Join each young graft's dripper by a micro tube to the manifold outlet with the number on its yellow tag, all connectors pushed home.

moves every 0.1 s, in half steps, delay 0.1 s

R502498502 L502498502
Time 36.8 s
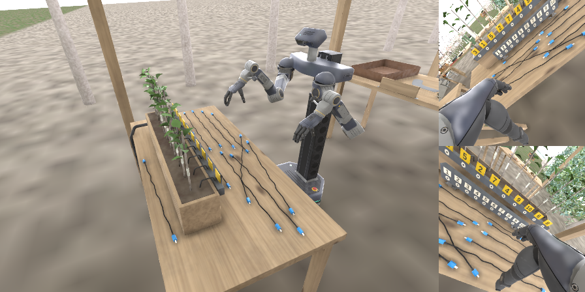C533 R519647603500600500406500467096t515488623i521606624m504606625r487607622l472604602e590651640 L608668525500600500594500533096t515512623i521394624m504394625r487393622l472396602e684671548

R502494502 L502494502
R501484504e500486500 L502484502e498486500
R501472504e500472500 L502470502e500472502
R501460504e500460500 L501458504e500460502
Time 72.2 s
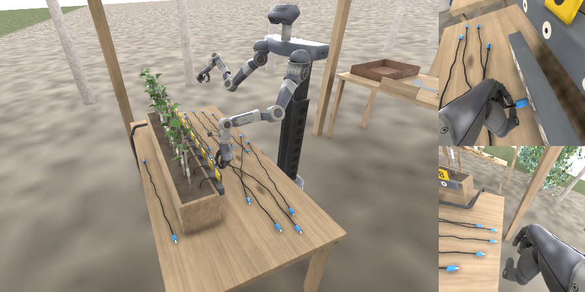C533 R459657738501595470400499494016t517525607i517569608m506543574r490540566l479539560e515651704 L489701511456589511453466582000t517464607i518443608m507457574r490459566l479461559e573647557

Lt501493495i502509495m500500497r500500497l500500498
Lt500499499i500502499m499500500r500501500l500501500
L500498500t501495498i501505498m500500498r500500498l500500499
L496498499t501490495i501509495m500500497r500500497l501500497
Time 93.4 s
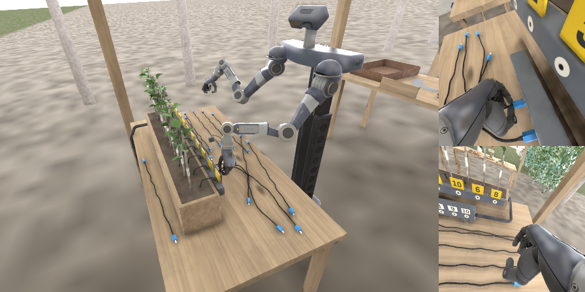C533 R474657673501595470400499494016t517525607i517569608m506543574r490540566l479539560e530651638 L493700496459590512452467581000t515461606i518441608m506456574r490459566l479461559e578652511

Lt505502502i501503500
Li500504500
Lt506503501
Lt506503501i501504499
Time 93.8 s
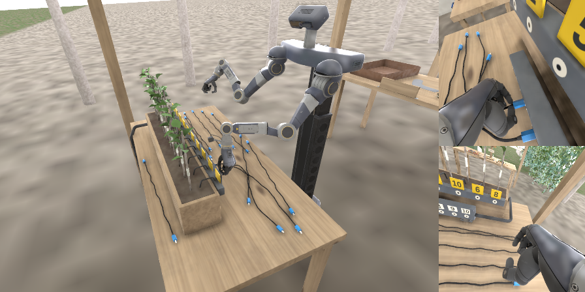C533 R474657673501595470400499494016t517525607i517569608m506543574r490540566l479539560e530651638 L493700496459590512452467581000t516462606i518442608m506456574r490459566l479461559e578651511

hold
L477494492t507503502i501504499
L479494492t507508502i500499499
L491496496t507517502i499490499
L504496499t508519502i499488499
L513482498t508519503i498489500
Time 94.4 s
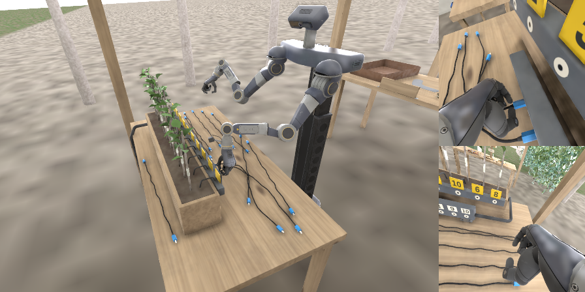C533 R473657673501595470400499494016t517525607i517569608m506543574r490540566l479539560e530651638 L492700496457589512453467582014t521475607i518435607m506456574r490459566l479461559e579653511

L527472499500504500500t498502499i500496500
L536460505498512502500t495495499i500500501
L543462508496520501500t494493499
L544468513495526503500
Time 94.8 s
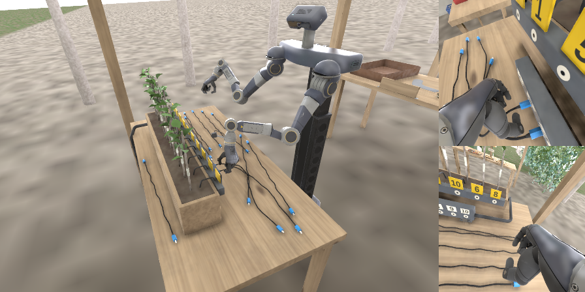C533 R474657673501595470400499494016t517525607i517569608m506543574r490540566l479539560e530651638 L499693497458589514461468586017t519476607i517431608m506456574r490459566l479461559e586657509

L543474519495530505500
L541480528495534505500e548526493
L539486538495534503500
L536494546495534503500
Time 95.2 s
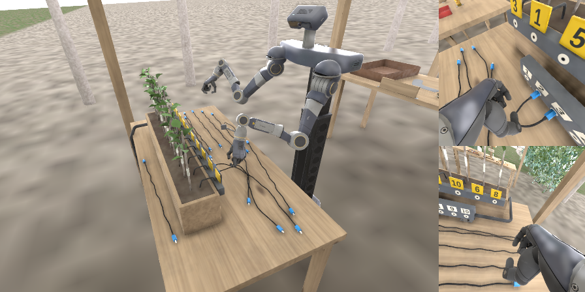C533 R473657673501595470400499494016t517525607i517569608m506543574r490540566l479539560e530651638 L508688503459589521484471594016t517475607i517431608m506456574r490459566l479461559e597664508

L532498553493534505500
L532500555493534505500
L532502557495534505500
L530504557495534505500
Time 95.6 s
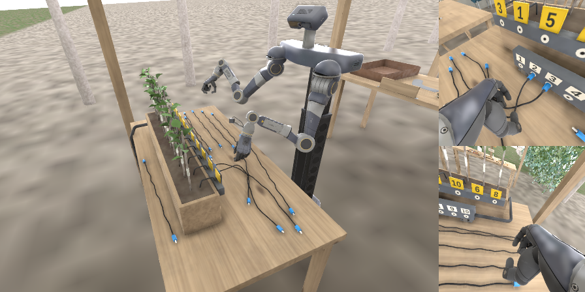C533 R474657673501595470400499494016t517525607i517569608m506543574r490540566l479539560e530651638 L515688517462588528513476596016t517475607i517431608m506456574r490459566l479461559e607669513

L530504557495534505500
L529504559493534505500
L529502559493534505500
L529502559495536505500e540512526
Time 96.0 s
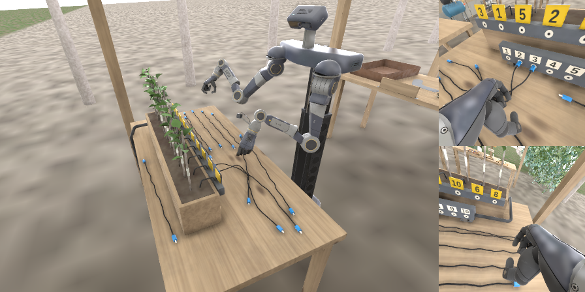C533 R473657673501595470400499494016t517525607i517569608m506543574r490540566l479539560e530651638 L521689531467589532539482590016t517475607i517431608m506456574r490459566l479461559e616673519

L530502557495534505500
L530504557495534505500
L531504559495534505500
L531502559493534505500
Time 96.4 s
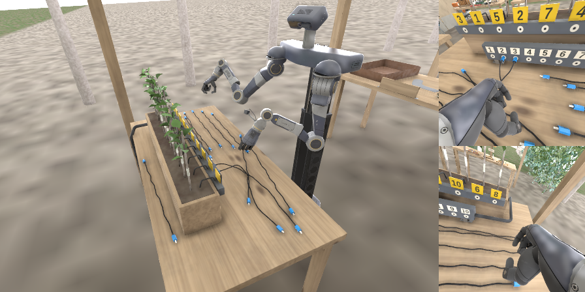C533 R473657673501595470400499494016t517525607i517569608m506543574r490540566l479539560e530651638 L528690544473589536562487578016t517475607i517431608m506456574r490459566l479461559e627676529

L529502559493534505500
L529504559495534505500
L530504557495534505500
L530502557493534505500
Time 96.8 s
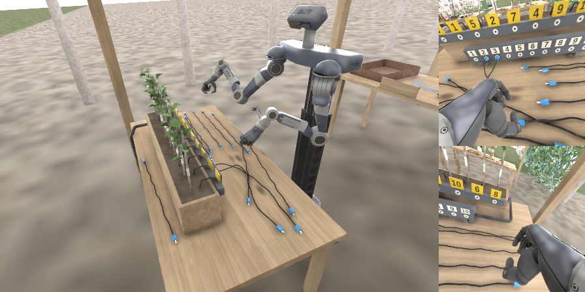C533 R473657673501595470400499494016t517525607i517569608m506543574r490540566l479539560e530651638 L534691557480590538580493559016t517475607i517431608m506456574r490459566l479461559e637675543

L529502559493534505500
L529504559495534503500
L530506557495534503500
L527510550495530505500
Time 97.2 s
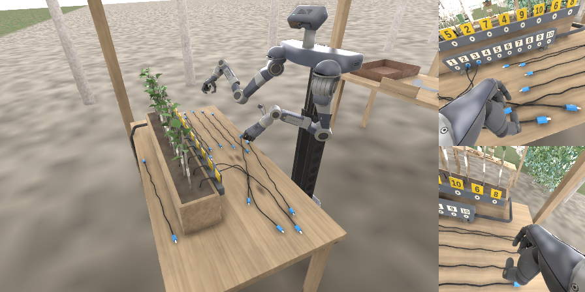C533 R473657673501595470400499494016t517525607i517569608m506543574r490540566l479539560e530651638 L540692570487592538593498537016t517475607i517431608m506456574r490459566l479461559e644673549

L523516541497524504500
L517526530498518502500
L513530519498512502500
L508528510
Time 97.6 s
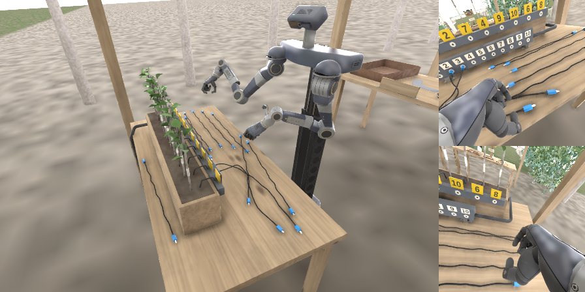C533 R473657673501595470400499494016t517525607i517569608m506543574r490540566l479539560e530651638 L543698576490592537597500526016t517475607i517431608m506456574r490459566l479461559e649671552

L504520503
L502510498
hold
hold
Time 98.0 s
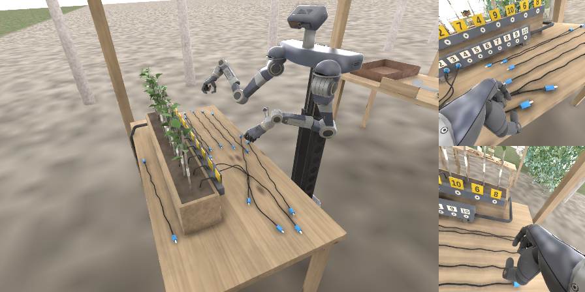C533 R473657673501595470400499494016t517525607i517569608m506543574r490540566l479539560e530651638 L543700576490592538597500526016t517475607i517431608m506456574r490459566l479461559e650671552

hold
L486526520500504500500
L472550537500508500500
L474554530500506500500
L486546518502504500500
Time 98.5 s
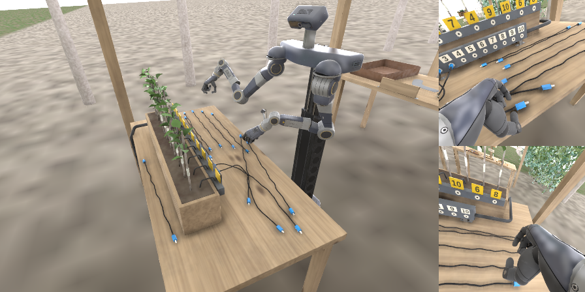C533 R474657673501595470400499494016t517525607i517569608m506543574r490540566l479539560e530651638 L539707581492592538598500522016t517475607i517431608m506456574r490459566l479461559e644673547

L497536507
L502526502500500502500
L504514501
Lt500501500i500502499
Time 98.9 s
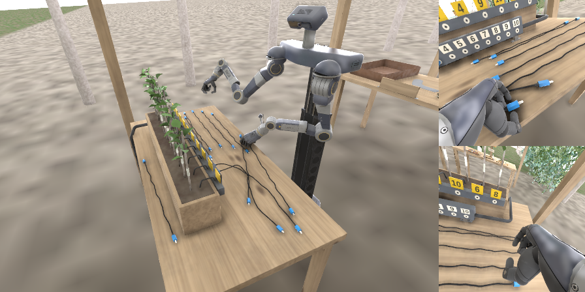C533 R474657673501595470400499494016t517525607i517569608m506543574r490540566l479539560e530651638 L538713583491592538598500521016t517475606i517431608m506456574r490459566l479461559e644673547

L502506498t500496499i501507498m500500498r500500499l500500499
Lt501491497i502512495m500500497r500500497l500500497
Lt501489497m500500497l501500497
Lt499503502i499494502m500500502r500500502l500500502e496502489
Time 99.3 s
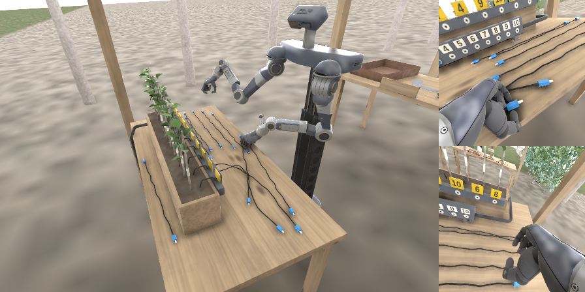C533 R473657673501595470400499494016t517525607i517569608m506543574r490540566l479539560e530651638 L538714583492592538598500521006t518470604i519440605m506456572r490459564l479461557e644673547

Lt499507503i498490504m500500502r500500502l500500502e492504476
Lt498509504i498489504
Lt498508503i498492502m500500501r500500501l500500501e494502487
hold
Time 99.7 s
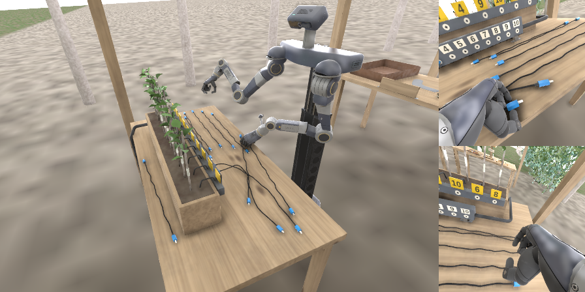C533 R474657673501595470400499494016t517525607i517569608m506543574r490540566l479539560e530651638 L538714583491592538598500521014t518473606i517432607m506456573r490460565l479461559e643674543

Lt498506502
L502500498500500500500
hold
Li500500501
